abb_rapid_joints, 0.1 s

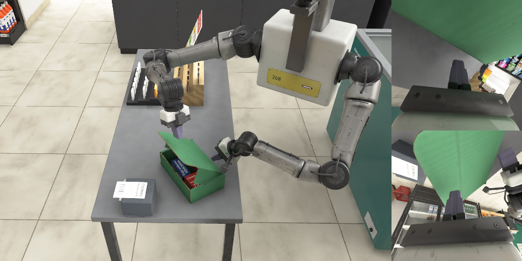R joints 57 59 -53 117 81 -88 -16, 479 -276 238, 15 23 -96, -92 39 -5, 0. L joints 44 9 -84 102 44 -52 -89, 341 -188 57, 4 -71 -71, 3 -70 71, 0. Torso joints 371. Base. Camera 1305 299 1108, -65 -40 -65, -52 85 0
T_ROB_R: MoveAbsJ [57.4,59.2,-53.0,116.9,80.6,-88.3,-16.3], vmax, fine, tool0;
T_ROB_R: g_MoveTo 0.0;
T_ROB_L: MoveAbsJ [43.7,8.5,-83.5,102.5,43.5,-52.1,-88.8], vmax, fine, tool0;
T_ROB_L: g_MoveTo 0.0;
Set_torso [370.8];
Set_base [0.0,0.0,0.0];

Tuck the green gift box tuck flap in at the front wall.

T_ROB_R: MoveAbsJ [57.2,58.6,-53.2,115.2,81.3,-89.4,-12.5], vmax, fine, tool0;
T_ROB_R: g_MoveTo 0.8;
T_ROB_L: g_MoveTo 0.4;
Set_base [-0.1,0.0,0.0];
